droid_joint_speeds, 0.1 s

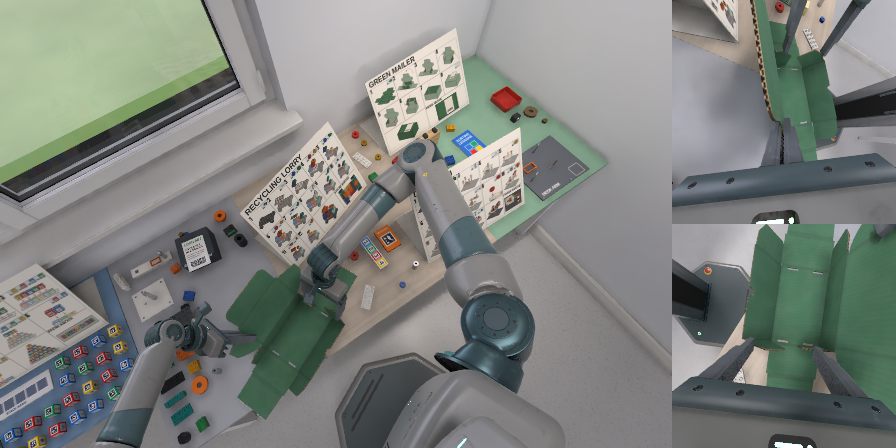R joints 70 50 -102 122 68 -60 -14, 446 -170 89, -2 26 -96, 100 -1 -2, 109. L joints 82 22 -108 78 121 -65 -42, 564 25 134, -39 -36 -85, -91 2 41, 2. Torso joints 736. Base. Camera 211 -48 1197, 29 -31 -91, -84 -54 -8

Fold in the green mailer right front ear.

[0.06, -0.08, 0.03, -0.28, 0.41, -0.03, -0.32, 0.29, 0.00, -0.01, 0.00, -0.02, 0.00, -0.01, -0.01, 1.00, -0.001, 0.000, 0.000, 0.00]
